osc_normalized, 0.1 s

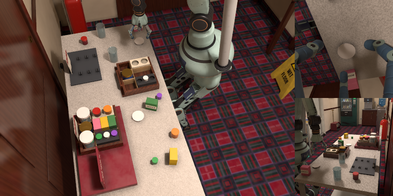R 274 -142 116, 0 1 -100, 73 -68 -1, 84, tips 0 -50 146, 43 25 147, -44 25 146. Base. Camera 502 1058 1260, -12 -54 -83, -97 23 0

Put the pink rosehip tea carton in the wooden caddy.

[-0.019, -0.152, 0.004, 0.002, -0.002, -0.224, -0.18, 0.000, 0.000, 0.000, 0.000, 0.000, 0.000, 0.000, 0.000, 0.000, 0.000, 0.000, 0.000]
